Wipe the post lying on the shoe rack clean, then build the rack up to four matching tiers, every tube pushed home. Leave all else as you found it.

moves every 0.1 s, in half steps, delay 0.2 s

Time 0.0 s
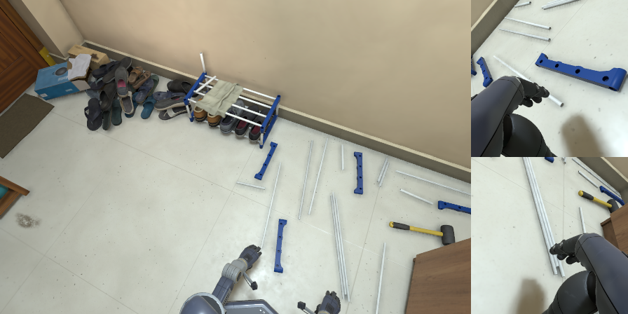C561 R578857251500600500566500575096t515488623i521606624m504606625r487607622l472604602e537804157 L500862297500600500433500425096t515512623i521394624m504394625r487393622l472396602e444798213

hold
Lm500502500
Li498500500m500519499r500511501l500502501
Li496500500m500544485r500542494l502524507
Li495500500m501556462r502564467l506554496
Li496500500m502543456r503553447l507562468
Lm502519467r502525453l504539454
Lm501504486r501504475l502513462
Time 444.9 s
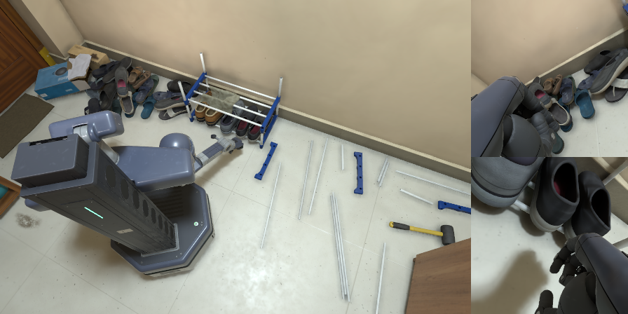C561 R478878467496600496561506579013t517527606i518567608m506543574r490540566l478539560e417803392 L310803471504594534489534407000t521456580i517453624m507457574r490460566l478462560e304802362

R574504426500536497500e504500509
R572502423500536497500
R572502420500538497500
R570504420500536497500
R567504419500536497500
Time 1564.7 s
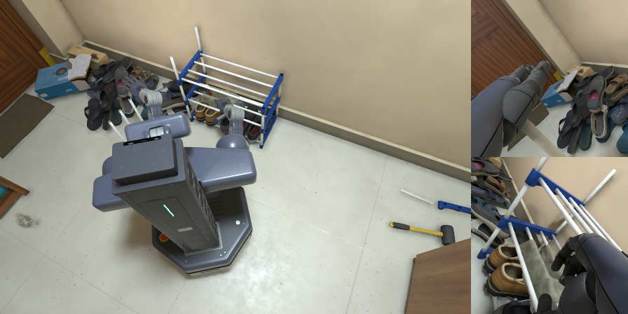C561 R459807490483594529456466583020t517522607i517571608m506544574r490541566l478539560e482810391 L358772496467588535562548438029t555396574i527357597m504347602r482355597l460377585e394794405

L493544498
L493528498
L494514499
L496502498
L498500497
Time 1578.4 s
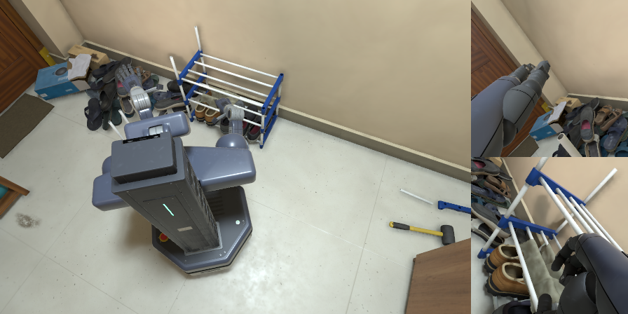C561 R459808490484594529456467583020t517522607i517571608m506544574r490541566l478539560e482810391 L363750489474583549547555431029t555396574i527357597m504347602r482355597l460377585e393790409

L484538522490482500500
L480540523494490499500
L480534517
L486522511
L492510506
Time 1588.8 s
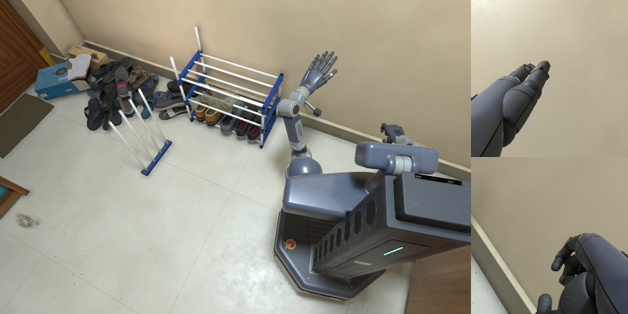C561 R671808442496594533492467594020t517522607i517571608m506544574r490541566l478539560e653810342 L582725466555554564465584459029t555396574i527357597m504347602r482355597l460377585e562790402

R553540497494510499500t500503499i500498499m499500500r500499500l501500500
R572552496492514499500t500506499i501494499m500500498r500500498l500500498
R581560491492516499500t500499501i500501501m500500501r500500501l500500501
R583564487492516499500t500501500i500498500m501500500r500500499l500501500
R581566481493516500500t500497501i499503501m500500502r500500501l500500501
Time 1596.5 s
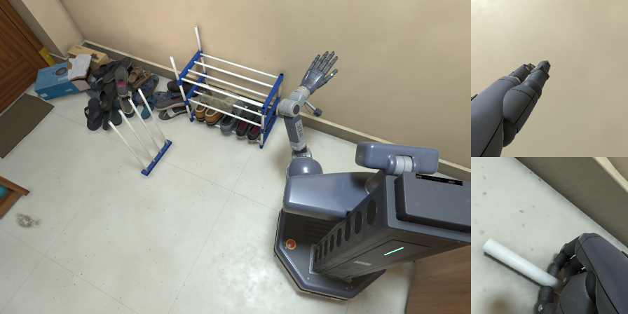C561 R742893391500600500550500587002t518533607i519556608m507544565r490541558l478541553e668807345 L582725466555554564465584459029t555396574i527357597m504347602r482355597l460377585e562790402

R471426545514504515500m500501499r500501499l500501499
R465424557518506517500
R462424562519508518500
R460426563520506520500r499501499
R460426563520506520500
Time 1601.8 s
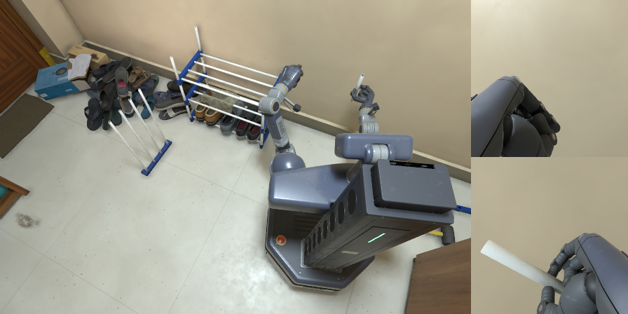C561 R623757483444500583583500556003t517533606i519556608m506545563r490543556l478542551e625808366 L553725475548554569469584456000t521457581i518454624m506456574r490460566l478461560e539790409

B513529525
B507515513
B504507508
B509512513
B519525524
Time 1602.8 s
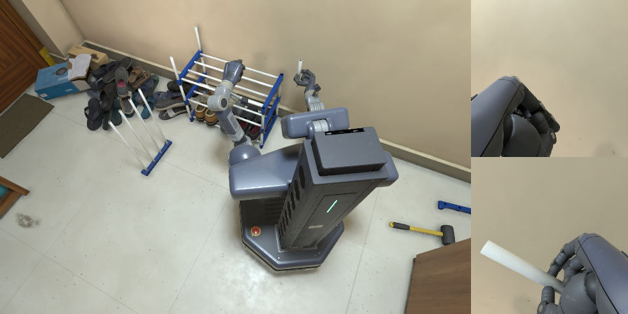C561 R556757510428500569569500572003t517533606i519556608m506545563r490543556l478542551e583808396 L490725487532554578479584450000t521456580i517453624m506456574r490460566l478461560e490790419

B518525524
B509512512
hold
hold
hold
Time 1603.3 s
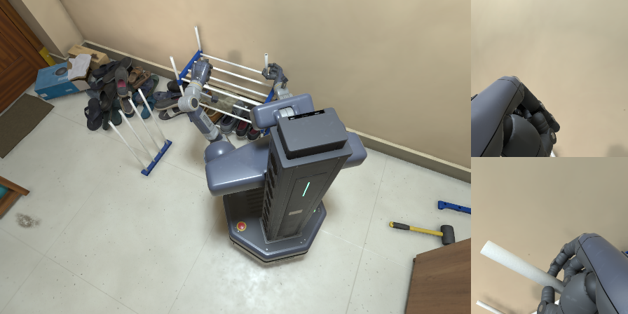C561 R520757519421500561561500579003t517533606i519556608m506545563r490543556l478542551e560808409 L457725489524554581485584448000t521456580i517453624m506456574r490460566l478461560e465790423

hold
hold
hold
R495490496504498502500 L509510506497504502500
R487478492511496504500 L520524513494510505500
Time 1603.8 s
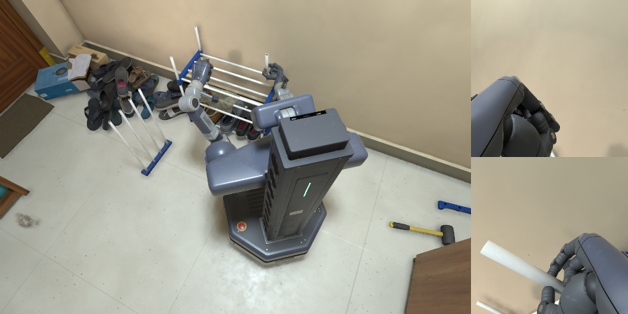C561 R521757519421500561561500579003t517533606i519556608m506545563r490543556l478542551e561808409 L458725489524554581485584448000t521456580i517453624m506456574r490460566l478461560e466790423

R478464487519492506500 L533542523489516508500
R468452481524488509500 L544556532487520512500
R466442481530486513500 L552566539484524515500
R464438479532486513500 L554570542481526514500
R466440478531488511500 L556570541481528514500
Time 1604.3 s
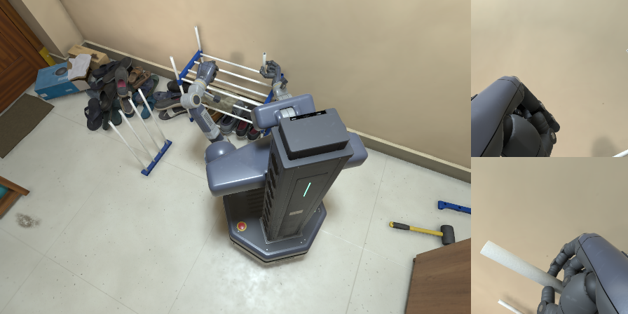C561 R516749516418489556557492582003t517533606i519556608m506545563r490543556l478542551e561808409 L465734494529562573474579444000t521456580i517453624m506456574r490460566l478461560e467791421

R469442479530490513500 L556570541484528515500
R483442480529494518500 L556572541484526515500
R497444482529500521500t503516491 L556572541482526516500
R506446481527504522500 L556570541482526516500
R511450482527506525500 L556570541482526513500
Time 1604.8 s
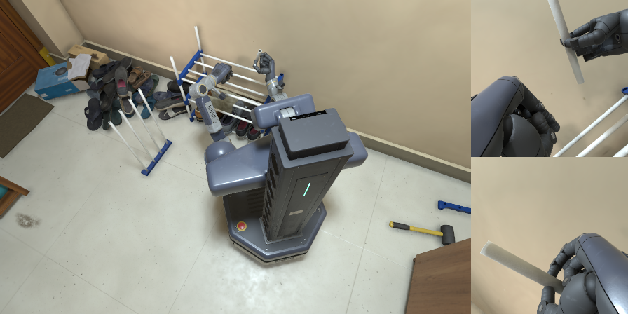C561 R508732511416464541551475583003t516533606i519556608m506545563r490543556l478542551e560807413 L480755505535577553449563442000t521456580i517453624m506456574r490460566l478461560e468791422

R516454485522508526500 L557572542482526513500
R520460490518510527500 L555570543484526515500
R528472497513516528500 L553566540484526515500
R537484502506520528500 L549562535485522514500
R542492506503522528500 L538546527490516510500
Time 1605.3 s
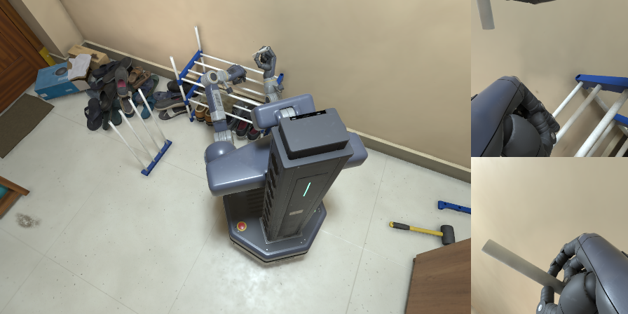C561 R512718506430437535562471573003t517533607i519556608m506545563r490543556l478542551e548804411 L496776516534590529426544449000t521456580i517453624m506456574r490460566l478461560e469784428

R542498509501522527500 L526528518495510506500
R540504510495524526500 L512512509498504504500
R540512513491524524500
R538522514486524521500 L499498498500500500500
R535532516482522519500
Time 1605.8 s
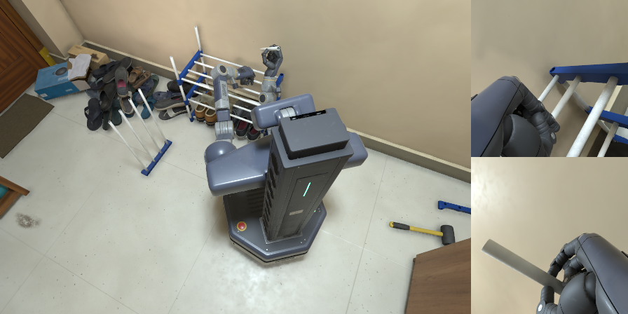C561 R524716509457422545581488557003t517533607i519556608m506545563r490543556l478542551e533797406 L505788522529594515416533456000t521456580i517453624m506456574r490460566l478461560e470775435

R532536516479522519500 L500498500
R532538519478524517500
R530540517478524517500e454450492
R528542514476522515500e457448493
R523544510474518512500
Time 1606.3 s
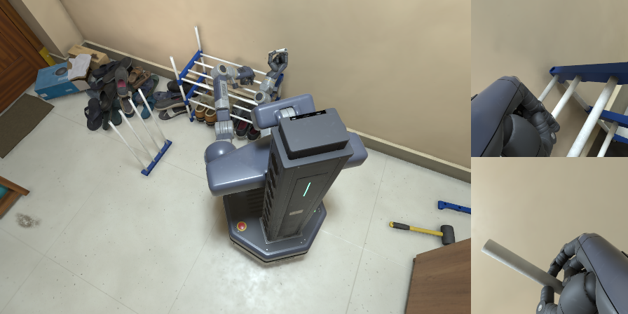C561 R535725514483426565592512537003t517533607i519556608m506545563r490543556l478542551e521787401 L504788522529594515416533456000t521456580i517453624m506456574r490460566l478461560e470775435

R519548508470518510500
R515552506469518509500
R512554503468516507500
R512554503468514507500
R512552503469514506500
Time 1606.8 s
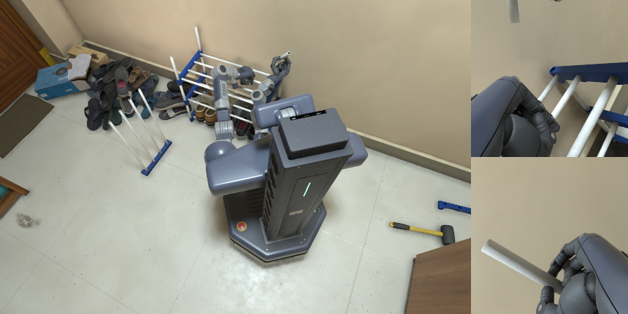C561 R541740518504445584595528514003t517533607i519556608m506545563r490543556l478542551e511774399 L504788522529594515416533456000t521456580i517453624m506456574r490460566l478461560e470775435

R515550506470516507500
R516550511472514506500
R519544521478510504500
R523536533487506502500
R525530543494504502500
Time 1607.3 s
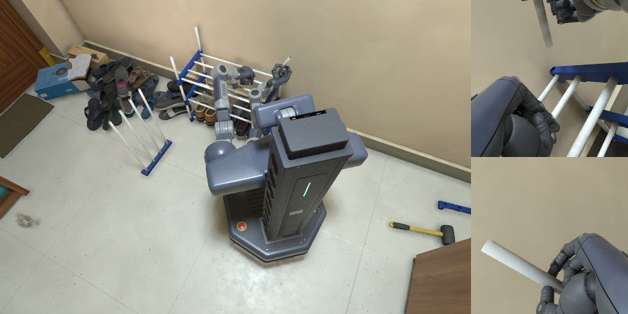C561 R545755521519472594593534491003t517533607i519556608m506545563r490543556l478542551e506762400 L504788522529594515416533456000t521456580i517453624m506456574r490460566l478461560e470775435

R526528548
R526524548
R524520545
R518514534
R511510522
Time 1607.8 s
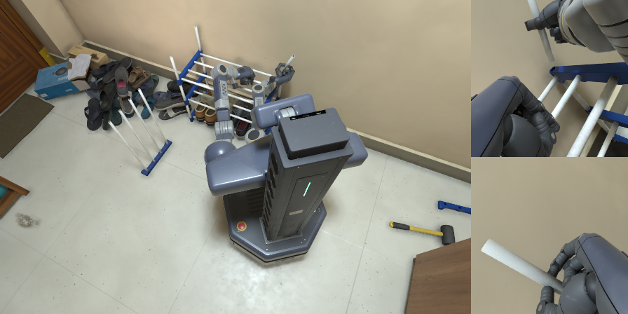C561 R552765532523478595593535486003t517533607i519556608m506545563r490543556l478542551e509763413 L504788522529594515416533456000t521456580i517453624m506456574r490460566l478461560e470775435

R506504511
hold
hold
hold
hold
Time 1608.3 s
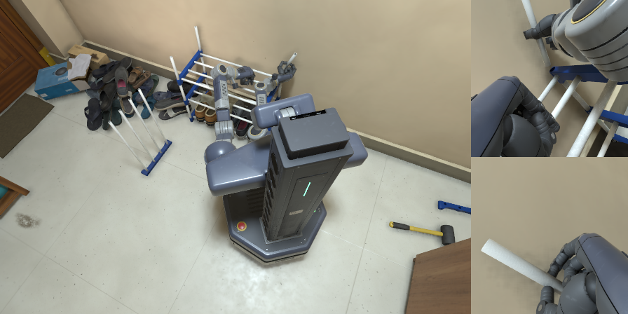C561 R555767538523478595593535486003t517533607i519556608m506545563r490543556l478542551e512764419 L504788522529594515416533456000t521456580i517453624m506456574r490460566l478461560e470775435

hold
hold
R500498497
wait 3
R500504500
R498510501
R498514501
R500512500
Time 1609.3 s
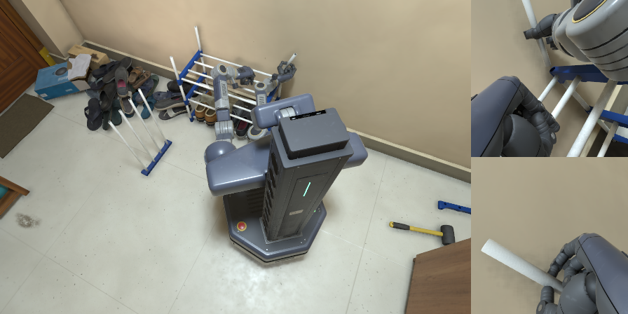C561 R555768538522478595593535486003t517533607i519556608m506545563r490543556l478542551e512765419 L504788522529594515416533456000t521456580i517453624m506456574r490460566l478461560e470775435

R502508499
R502506499e500496503
R500504500e500496503
R500502500
R503500498
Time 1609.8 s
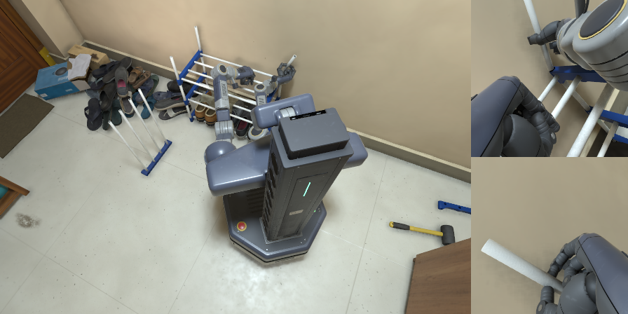C561 R555771538523478595593535486003t517533607i519556608m506545563r490543556l478542551e512766419 L504788522529594515416533456000t521456580i517453624m506456574r490460566l478461560e470775435

R505498494
R505500494
R504502495499500498500
R497498502490500490500
R488494511481500482500
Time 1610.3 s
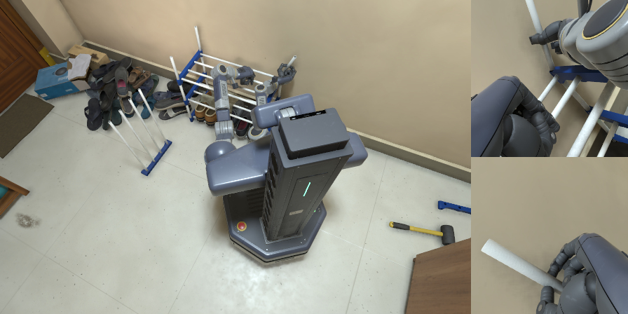C561 R555771538522478595593535486003t517533607i519556608m506545563r490543556l478542551e512766419 L504788522529594515416533456000t521456580i517453624m506456574r490460566l478461560e470775435

R485492516477500477500
R480492517476500475500
R480494517477500477500
R482496516480500477500
R488496511486500485500
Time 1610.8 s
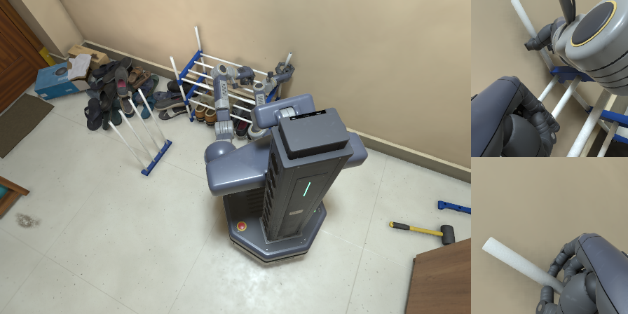C561 R552771541520491598597516482003t518533607i519556608m506545563r490543556l478542551e512763422 L504788522529594515416533456000t521456580i517453624m506456574r490460566l478461560e470775435

R494498505
R500502500499498498500
hold
R500500500
R500500500
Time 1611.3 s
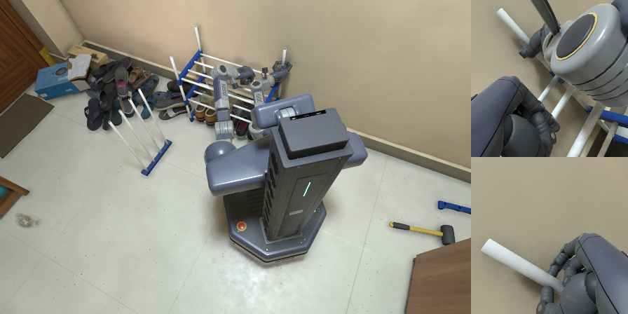C561 R549771544519499598598503481003t518533607i519556608m506545563r490543556l478542551e513762424 L504788522529594515416533456000t521456580i517453624m506456574r490460566l478461560e470775435

hold
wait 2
L503488498498498504500
L504474495497494510500
L507456492495488516500
L510442493493484523500
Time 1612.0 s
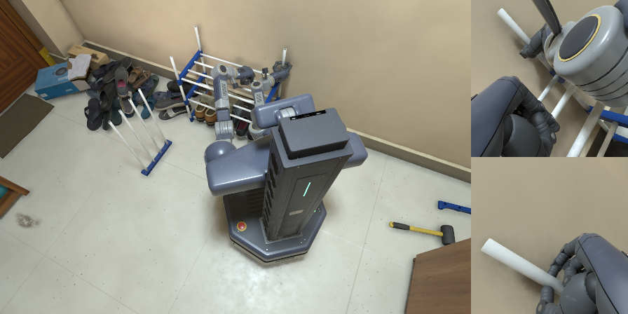C561 R549771544519499598598503481003t518533607i519556608m506545563r490543556l478542551e513762424 L505786522527595515416531455000t521456580i517453624m506456574r490460566l478461560e471774435

L511432492491484527500
L510430490489482528500
L510428490489482528500
L513428490489482528500
L513430490489482531500
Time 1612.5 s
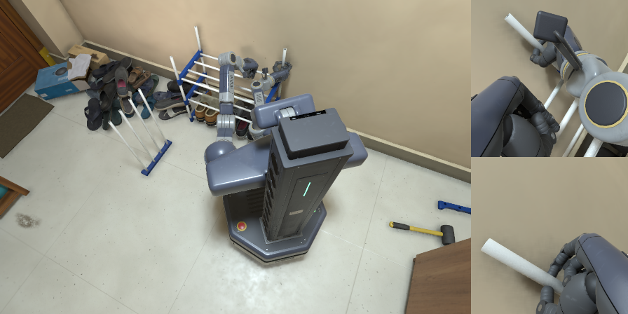C561 R549771544519499598598503481003t518533607i519556608m506545563r490543556l478542551e513762424 L506772520505599510419510442000t521456580i517453624m506456574r490460566l478461560e473766439

L512432489489482531500
L510432490489482528500
L511432492491482527500
L512434493492482526500
L516440495494482522500
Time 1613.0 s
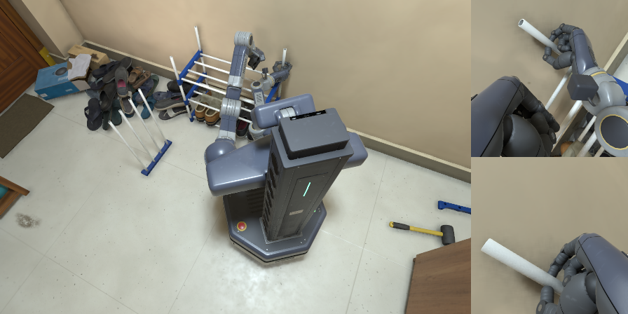C561 R549771544519499598598503481003t518533607i519556608m506545563r490543556l478542551e513762424 L507753517477597497432482429000t521456580i517453624m506456574r490460566l478461560e480744445

L523452500502484509500
Rt501516491i505478483 L530466510509486496500
L536482518516488485500
L544490522520490477500
L545494523522490473500
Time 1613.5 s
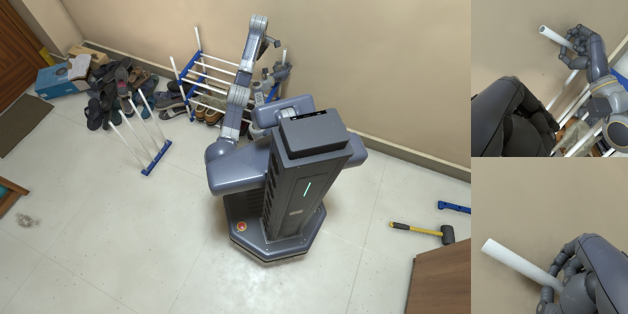C561 R549771544519499598598503481003t518533607i519556608m506545563r490543556l478542551e513762424 L512738517466593490447472420000t521456580i517453624m506456574r490460566l478461560e489723443

L544492522522490473500
L544494522522488473500
L544494522522488473500
L544494522523490475500
L545494523523490475500
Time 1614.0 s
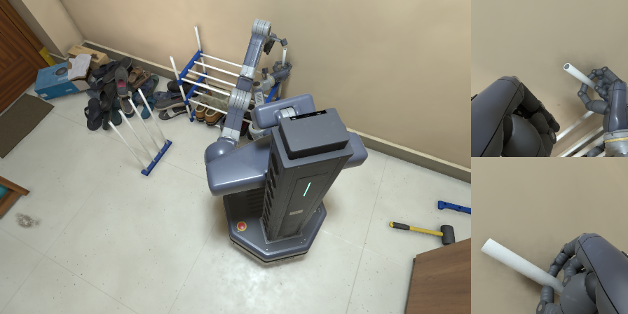C561 R549771544519499598598503481003t517533607i519556608m506545563r490543556l478542551e513762424 L526736524489599508453502412000t521456580i517453624m506456574r490460566l478461560e490732444

L545494523522488473500
L544496522522488473500
L543500523522490476500
L538504524519492478500
L531516524514494485500e497518500
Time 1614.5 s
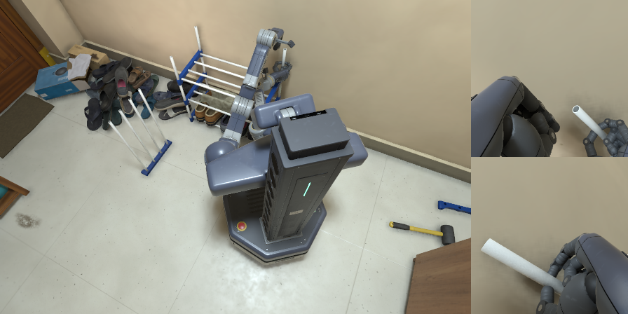C561 R549771544519499598598503481003t517533607i519556608m506545563r490543556l478542551e513762424 L539735531511595529467531411000t521456580i517453624m506456574r490460566l478461560e492743443

L522526526508496491500e493510500
L511526522
L507520512502500499500
L502510506
hold
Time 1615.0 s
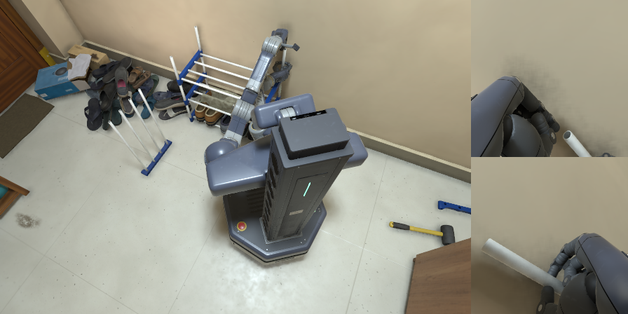C561 R549771544519499598598503481003t517533607i519556608m506545563r490543556l478542551e513762424 L547739539521590539476544413000t521456580i517453624m506456574r490460566l478461560e493748442

hold
hold
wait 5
L500508500
L502516499
L499518498e490512500
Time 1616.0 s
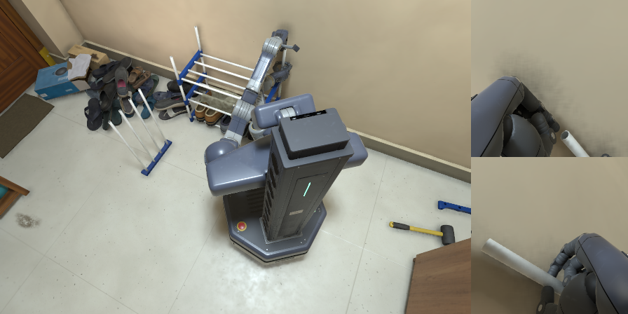C561 R549771544519499598598503481003t517533607i519556608m506545563r490543556l478542551e513762424 L547741540521589540476544414000t521456580i517453624m506456574r490460566l478461560e493748442

L499516498
L499516498
L500510497
L499506498
hold
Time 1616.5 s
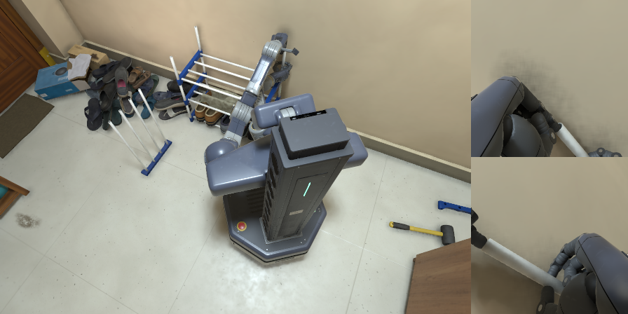C561 R549771544519499598598503481003t517533607i519556608m506545563r490543556l478542551e513762424 L547745540521589540476544414000t521456580i517453624m506456574r490460566l478461560e491751442

Li500499500
hold
Li500498501
Rt501512494i504482488
Rt500504498i501493496 L500508500
Rt500499500i500501500 L500510500
Rt500498500i500502500 Li499499500
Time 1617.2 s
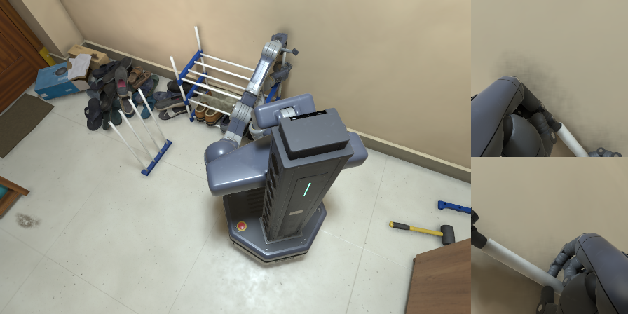C561 R549771544519499598598503481003t517533607i518556609m506545563r490543556l478542551e513762424 L547745540521589540476545414000t521456580i517452625m506456574r490460566l478461560e491752442

R500500497t500496499i500502499
R497500490t500496499i500503499 L498512501
R497500480t499491498i499513498m500499505r500500503l501498503 Li499497501
R493498465t499493500i499512499m500498507r500499504l500499503 L498516501
R491498454t500497500i499508499m500499509r500498507l500499504 L497522500
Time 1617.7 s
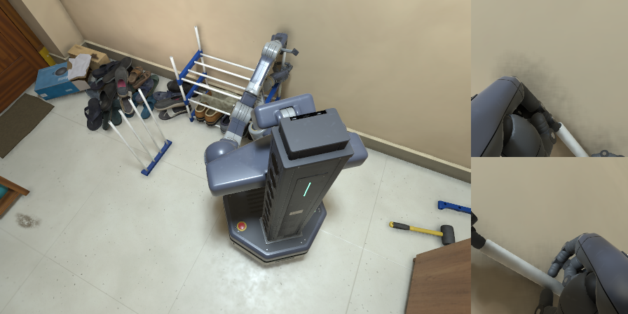C561 R549771542519499598598503481010t518528606i518561608m506545563r490543556l478542551e512762423 L547745540522589540476545414000t521456580i517453624m506456574r490460566l478461560e491752442

R491496452500498497500i499501500m500500506r500499504l500499502 L497528500i500501500
R493494455498496491500m500501504r500500504l501498504 L496532501
R496490465498490484500t500501500r500500502 L496536501
R497484477496484478500r500500502l501499503 L494540502i500504499
R500480483495480474500m500500501r500500502 L496544501i501508498
